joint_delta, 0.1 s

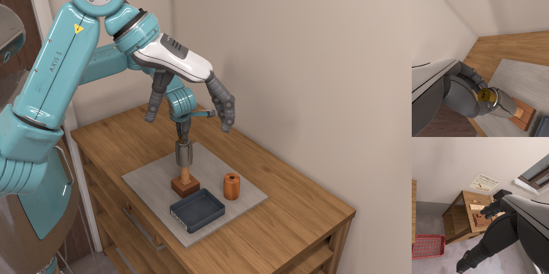R joints 125 15 -52 47 60 -112 24, 533 -197 673, 0 0 -100, 100 0 0, 96, tips 15 -12 123, 21 106 124, 4 106 125. L joints 99 48 -104 105 81 -116 164, 418 341 247, 0 1 -100, 33 -94 -1, 25, tips 15 -26 124, 24 -66 125, 6 -66 125. Torso joints 424. Base. Camera 626 -704 1005, -10 81 -58, 99 12 -1

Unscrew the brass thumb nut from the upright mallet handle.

R495503501508501500503500 L507496485499502510498502t500502500i501499500m500498500 T502
